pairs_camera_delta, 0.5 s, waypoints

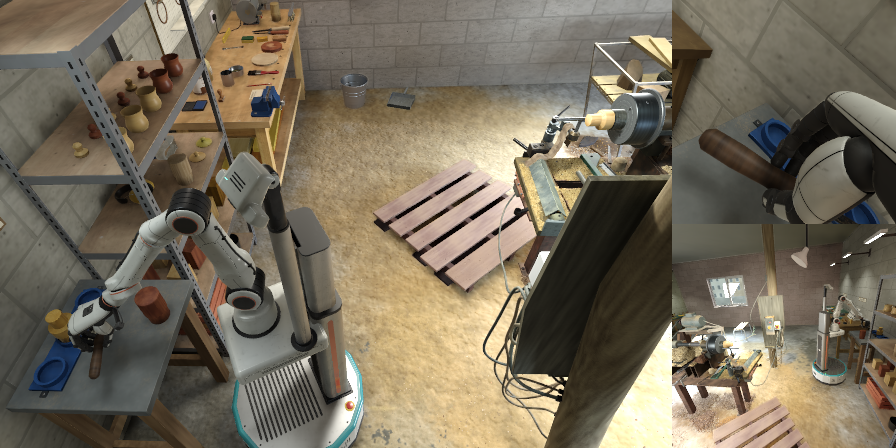R -812 409 1391, -12 74 66, -95 10 -29, 26, tips 22 38 176, 30 86 178, 6 85 177, -18 80 172, -39 84 155. Base. Camera 1387, -5 -69 -72

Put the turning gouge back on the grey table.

position x=-18 y=+39 z=+64 rotation rx=-8.6 ry=-3.1 rz=-4.4 grip=-15 thumb thumb_x=-1 thumb_y=+29 thumb_z=-9 index index_x=-1 index_y=-13 index_z=-5 middle middle_x=+0 middle_y=-9 middle_z=-4 ring ring_x=+1 ring_y=-3 ring_z=-1 | base forward=+0 left=+0 turn_left=+0.0
